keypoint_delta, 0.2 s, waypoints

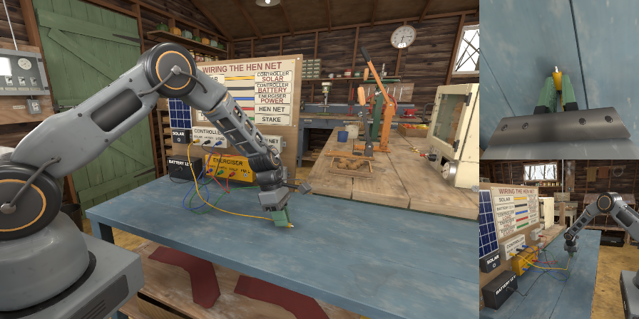R 122 357 591, 28 94 -16, -49 0 -87, 12. Base. Camera 375, 0 28 96, 100 1 0

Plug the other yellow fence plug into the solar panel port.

R499495500494500490506500511 B500500500
